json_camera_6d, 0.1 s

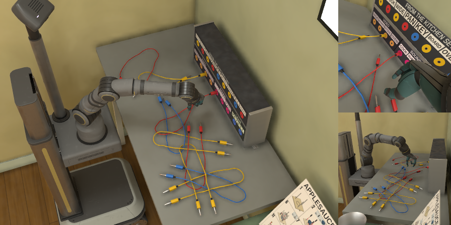R 109 -25 1947, -19 60 78, 78 -39 49, 18, tips 13 18 104, 13 61 105, 5 37 62. Base. Camera 1580, -2 -64 -77
{"arm": {"position": [0.109, -0.025, 1.947], "rotation": [-0.596, -0.700, 0.394, 0.780, -0.387, 0.492], "gripper": 0.018, "thumb": [0.013, 0.018, 0.104], "index": [0.013, 0.061, 0.105], "middle": [0.005, 0.037, 0.062]}, "base": [0.000, 0.000, 0.000]}

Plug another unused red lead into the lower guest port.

{"arm": {"position": [0.126, 0.029, 1.913], "rotation": [-0.288, -0.922, 0.260, 0.940, -0.220, 0.262], "gripper": 0.018, "thumb": [0.013, 0.018, 0.104], "index": [0.013, 0.061, 0.105], "middle": [0.005, 0.037, 0.062]}, "base": [0.000, 0.000, 0.000]}
